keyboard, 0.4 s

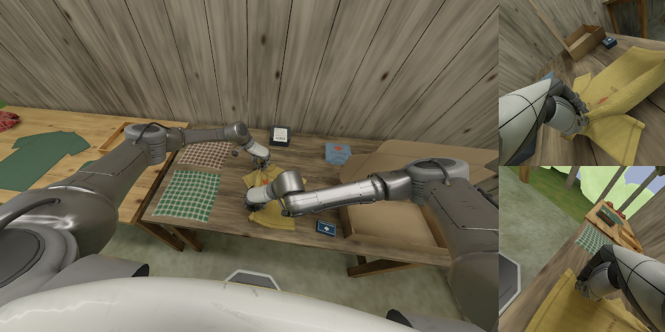R 22 659 286, 0 100 0, -99 0 15, 0, tips 19 50 131, 20 64 135, 6 59 134, -11 57 131. L 53 659 510, 0 100 1, -99 0 14, 0, tips 18 -47 132, 25 -62 135, 6 -60 134, -11 -56 131. Base. Head 9 52. Camera 734, 0 79 62, 100 0 0

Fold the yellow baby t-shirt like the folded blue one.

R> r33 L> a2 r33
